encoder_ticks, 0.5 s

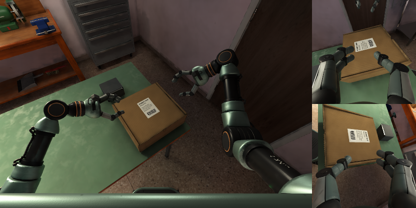R joints 37 6 73 56 -105 -21, 595 -112 220, 0 74 -67, 81 39 43, 59, tips 0 -39 145, 12 37 147, -12 38 147. L joints -3 31 114 80 -66 24, 488 169 210, 41 -78 -47, -91 -36 -20, 46, tips 0 32 146, 12 -31 147, -12 -31 147. Torso joints 761. Base. Head 0 54. Camera 127 1 733, 58 0 -81, 0 -100 0
2471,2121,2883,2682,854,1805,59,0,-39,145,12,37,147,-12,38,147,2010,2399,3342,2957,1299,2320,46,0,32,146,12,-31,147,-12,-31,147,761,0,0,2048,2049,2666

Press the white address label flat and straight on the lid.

2472,2121,2883,2682,854,1805,60,0,-39,145,12,38,147,-12,38,147,1898,2569,3461,2930,1452,2435,60,0,39,146,12,-38,147,-12,-38,147,761,0,0,2048,2048,2666
